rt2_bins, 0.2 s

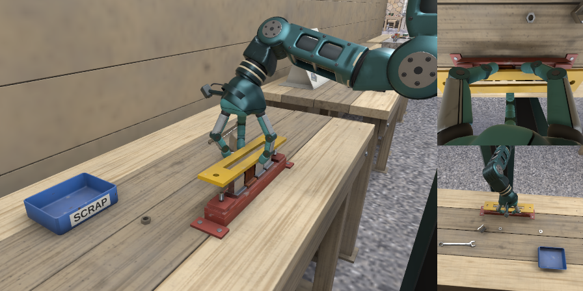R 345 -84 96, 0 0 -100, -81 -58 0, 60, tips 0 -33 150, 27 16 151, -44 25 153. Base. Camera 301 563 389, 13 -91 -40, -99 -15 1

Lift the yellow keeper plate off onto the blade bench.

0 155 135 130 128 128 128 177 128 128 128 128 128 128 128 128 128 128 128 128
